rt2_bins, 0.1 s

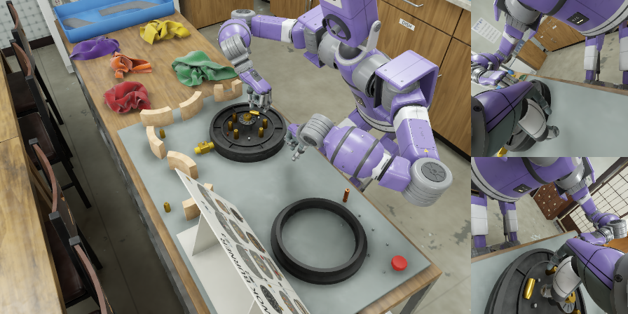R 382 -130 94, 16 10 -98, -44 90 2, 20, tips 13 22 124, 18 72 126, 6 43 74, -10 40 66. L 385 92 68, 22 -13 -97, 46 89 -2, 15, tips 15 -26 125, 15 -68 125, 7 -43 74, -10 -40 66. Base. Camera 934 775 967, -31 -62 -73, -87 49 -4

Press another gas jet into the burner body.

0 128 125 130 124 134 137 191 128 128 128 128 128 128 128 128 128 128 128 128 128 128 128 128 128 128 215 128 128 128 128 128 128 128 128 128 128 128 128 128 128 128
